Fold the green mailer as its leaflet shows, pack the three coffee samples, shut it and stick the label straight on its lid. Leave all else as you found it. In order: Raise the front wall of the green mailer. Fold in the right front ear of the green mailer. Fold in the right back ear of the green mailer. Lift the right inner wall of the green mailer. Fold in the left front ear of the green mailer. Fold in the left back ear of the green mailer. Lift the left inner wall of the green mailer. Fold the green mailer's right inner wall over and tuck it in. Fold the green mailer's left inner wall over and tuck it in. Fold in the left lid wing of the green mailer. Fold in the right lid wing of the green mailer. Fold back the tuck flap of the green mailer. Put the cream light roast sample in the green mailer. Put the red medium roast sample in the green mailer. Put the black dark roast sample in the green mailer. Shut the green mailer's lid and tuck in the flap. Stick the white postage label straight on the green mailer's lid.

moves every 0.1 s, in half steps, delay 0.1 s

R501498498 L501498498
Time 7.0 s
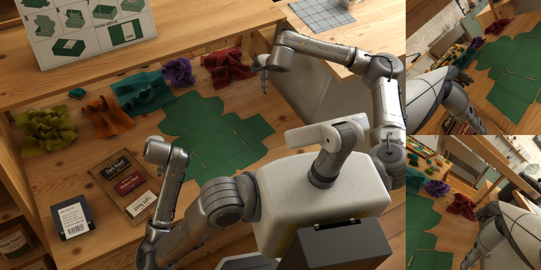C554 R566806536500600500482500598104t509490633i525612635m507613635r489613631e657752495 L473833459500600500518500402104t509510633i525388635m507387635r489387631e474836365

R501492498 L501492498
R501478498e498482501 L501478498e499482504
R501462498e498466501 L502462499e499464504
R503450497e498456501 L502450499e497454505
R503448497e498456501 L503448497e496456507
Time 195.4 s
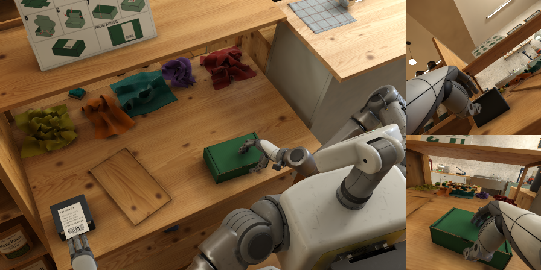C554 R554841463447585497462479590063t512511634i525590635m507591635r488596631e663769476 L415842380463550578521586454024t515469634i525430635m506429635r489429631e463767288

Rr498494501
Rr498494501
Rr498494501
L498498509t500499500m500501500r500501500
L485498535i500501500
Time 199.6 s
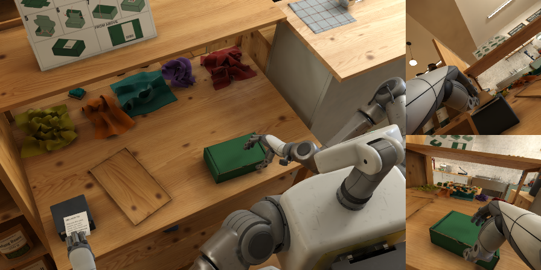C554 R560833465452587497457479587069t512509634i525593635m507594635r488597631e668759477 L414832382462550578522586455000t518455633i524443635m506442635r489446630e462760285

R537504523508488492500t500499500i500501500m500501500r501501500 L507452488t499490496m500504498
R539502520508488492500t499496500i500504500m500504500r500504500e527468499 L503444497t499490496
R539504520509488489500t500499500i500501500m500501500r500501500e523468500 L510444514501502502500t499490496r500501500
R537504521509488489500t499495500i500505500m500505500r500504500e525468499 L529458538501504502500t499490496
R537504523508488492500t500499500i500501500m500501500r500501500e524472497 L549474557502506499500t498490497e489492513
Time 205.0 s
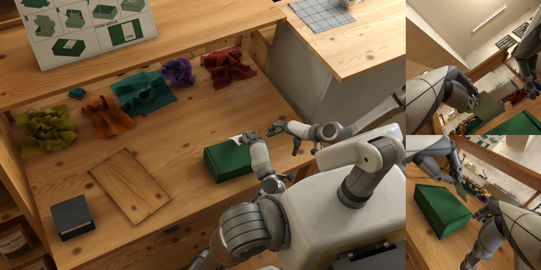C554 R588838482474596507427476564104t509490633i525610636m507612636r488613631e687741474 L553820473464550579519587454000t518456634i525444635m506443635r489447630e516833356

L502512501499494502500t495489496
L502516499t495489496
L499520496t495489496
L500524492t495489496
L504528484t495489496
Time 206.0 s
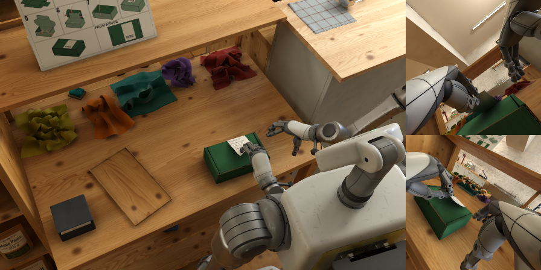C554 R588838482474596507427476564104t509490633i525610636m507612636r488613631e687741474 L555832469462550578520587454000t518456634i525444635m506443635r489447630e519834351

L503534487t500501500i500499500m500500499
L502524491m500499500r500499500
L501510496t500501500i500499500
L499500498t500501500i500499500m500499500r500498500
L498494501t500502500i500498500m500498500r500498500
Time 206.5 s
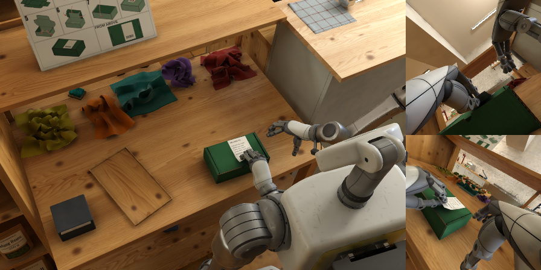C554 R589838482474596507427476564104t509490633i525610636m507612636r488613631e687741474 L556839467461550578520587454000t517457634i525443635m506442635r489446630e520834349

R479498491e478502510 L496492501t499506500i500493500m500494500r500493500
R454500484e448504523 L498492501t499509500i500492500m500493500r500490501
R438502478e435510526 L496494501t498509500i500494500r500491501
R436502478e434516523 Lt499507500
R454500484e452510515 L498496499r500498500
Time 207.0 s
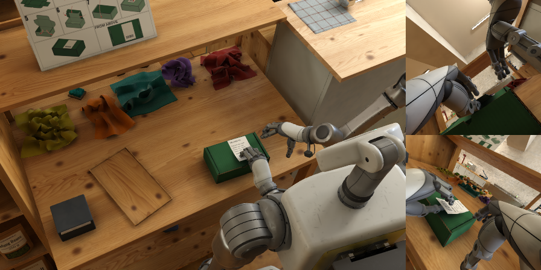C554 R579838479474596507427476564104t509490633i525610636m507612636r488613631e675743478 L555838468462550578520587454015t516466634i525435635m506435635r489435631e520834349

R478500489 Lr500499500
R493498496 Lt500502501
Lt500501501
Lt500500501
hold
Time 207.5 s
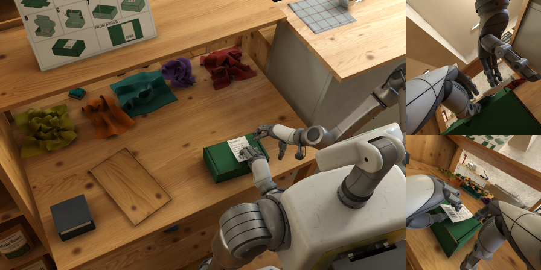C554 R575839478474596507427476564104t509490633i525610636m507612636r488613631e672743479 L555837468462550578520587454018t515469634i525435635m506435635r489434631e520834349

Lt500498500
Lt500498500
Lt500498500
R499498496 Lt500498500
R479498491
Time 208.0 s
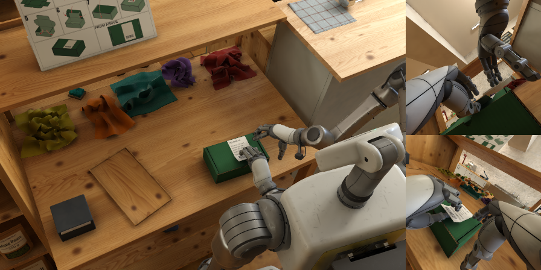C554 R575839478474596507427476564104t509490633i525610636m507612636r488613631e672743479 L555838468462550578520587454016t516467635i525435635m506435635r489434631e520834349

R452500482 Lt500498500
R435502476e433514514
R435504476e429510513
R450510483
R468520488
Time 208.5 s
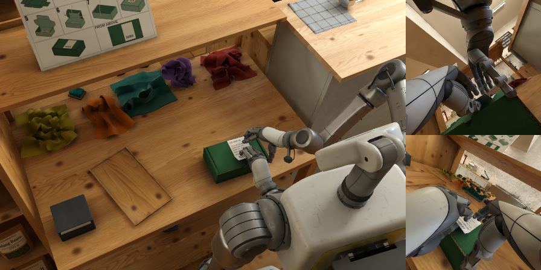C554 R562840474474596507427476564104t509490633i525610636m507612636r488613631e658747482 L555838468462550578520587454014t516464635i525435635m506435635r489434631e520834349

R486526495 Lt500501500
R496528499
R498518501 L502500493
R499514498 L505500488
R500510500 L503500489
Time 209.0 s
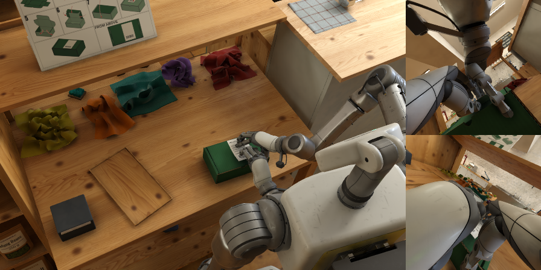C554 R559844473474596508427475564104t509490633i525610636m507615634r488613631e656752481 L556837467461550578520587454015t516465635i525435635m506435635r489434631e520834349

Rm499498501
L502496493t500500499
Rt500501501m498497502
Rm498496502
Rt500502500m498495502 Lt500499500
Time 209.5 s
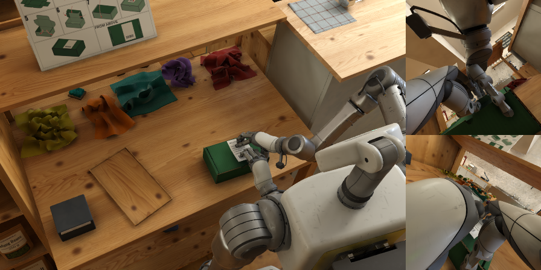C554 R559845473473596509427474564104t509488633i525610636m507616634r488613631e656753481 L556837466461550578520587454014t516465634i525435635m506435635r489434631e520834348

Rt500503501m498494502
hold
Rm498493502
hold
L501500498
Rt501503500m498492502 L500500494
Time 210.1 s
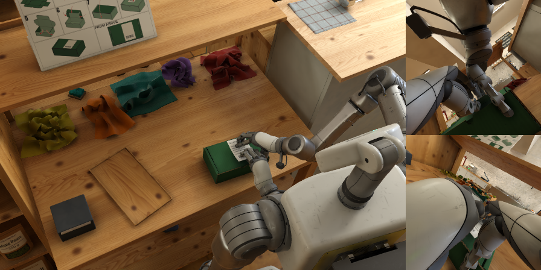C554 R558845473473596509427474563104t509489633i525610636m507615635r488613631e656753481 L556837466461550578520587454013t516464634i525435635m506435635r489434631e520834348

L502500491
Rt500503500m498491502 L502498491
L502498493
Rt500503501m498491502 L502500493
Rt501504501m498490502 L502500493
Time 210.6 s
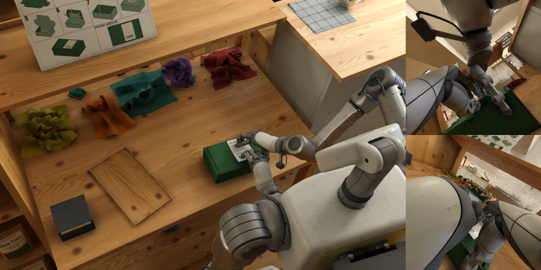C554 R558844473473596509427473563104t509490632i525610636m507615635r488613631e656753481 L557837464462550578520587454013t516464634i525435635m506435635r489434631e520834346

hold
hold
Rm498489502
hold
hold
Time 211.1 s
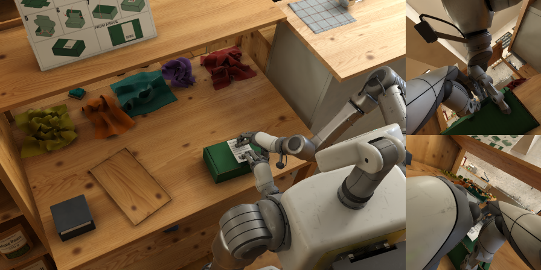C554 R558844473473596509427473563104t509490632i525610636m507615635r488613631e656753481 L557838464462550578520587454013t516464634i525435635m506435635r489434631e521834346

Rm498488503
R502508499 L500498500
hold
Rm498487502
hold
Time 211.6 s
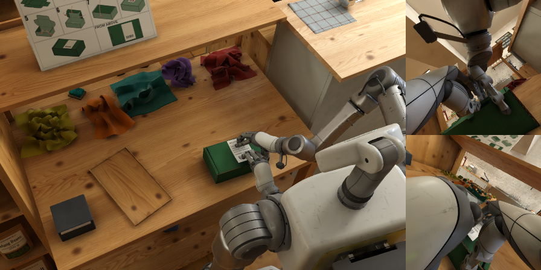C554 R558844473472596509427473563104t509490632i525610636m506614636r488613631e656753481 L557837464462550578520587454013t516464634i525435635m506435635r489434631e521834346

hold
L505500486
R502506499m498487501 L507496473
R503492497m498486501e491478505 L494486464500502500500
R504478491e491468507 L474476459499504498500t500501500i500499500m500499500r500499500
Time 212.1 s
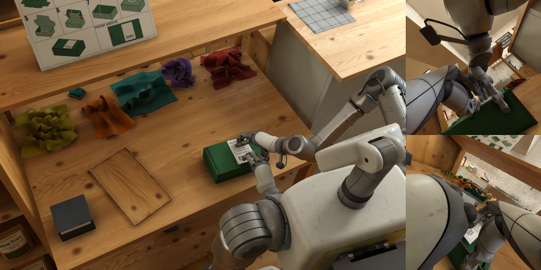C554 R558844473473596509427473563104t509490632i525610636m506613636r488613631e656752481 L558837460462550578520587454013t516464634i525435635m506435635r489434631e520834342

R509480473e499478504 L455472458499506498500
R513492457t500499500m501505499e500500500 L444472464499506498500t500503500i500497500m500497500r500497500
R511514466t499497500m502511499e499520496 L434480473500504500500
R506530484m502511499e496528495 L426488481500504500500
R503524495t500498500 L422494488500504500500t499503500i500497500m500497500r500497500
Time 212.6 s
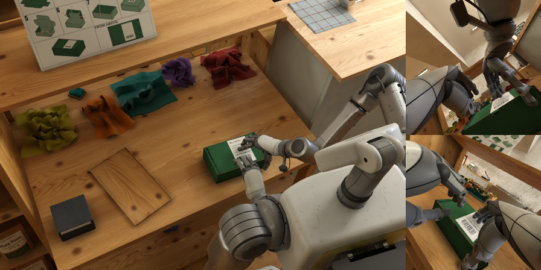C554 R561844467474596507427476564102t509491633i525610636m506609636r488613631e656753481 L545831452466551579519586452019t516467634i525432635m506432635r489431631e503829333

Rm500503500 L419496491499504498500
Rm500501501 L417496492t499505500i500495500m500495500r500495500
R498506501 L416496490500502500500t500502500i500498500m500498500r500498500
R499490498 L418496489500504500500t499504500i500496500m500496500r500496500
R504476493 L418496489t500502500i500498500m500498500r500498500
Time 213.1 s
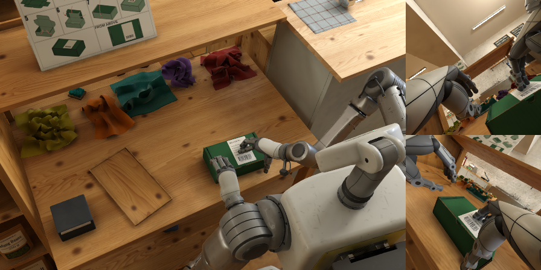C554 R561845466473596508427474564104t509490633i525610636m507614635r488613631e657753481 L523830450470552580518586451027t515471634i525428635m506427635r489427631e484818327

R512478470e499486502 L420496489499504498500t499505500i500495500m500495500r500495500
R521492449e500504500 L422494488t500502500i500498500m500498500r500499500
R517514456e499524496 L422492488500504500500t499504500i500496500m500496500r500496500
R509528479e498530494 L426494489t499505500i500495500m500495500r500495500
R503524495e499520496 L453498494
